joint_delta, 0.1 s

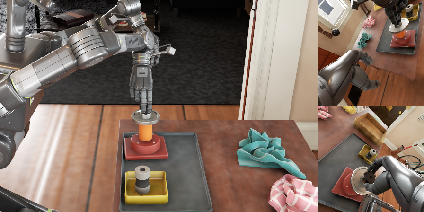R joints 132 0 -117 78 -70 107 -30, 500 -45 188, 1 0 -100, 8 -100 0, 35, tips 13 22 124, 24 71 125, 6 72 125, -9 40 58, -22 40 53. L joints 91 59 -49 110 91 -87 10, 478 235 239, 0 0 -100, -77 64 0, 56, tips 15 -11 125, 23 -82 126, 6 -82 125, -10 -40 66, -22 -39 59. Torso joints 189. Base. Camera 591 -1506 945, -3 89 -46, 100 4 2

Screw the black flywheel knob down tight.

R509516509543466473444502t501498500i500502500m500502500r500500501l500500500 L500500501501501500501501t500500500i500500500m500499500r500500500l501500500 B500500500
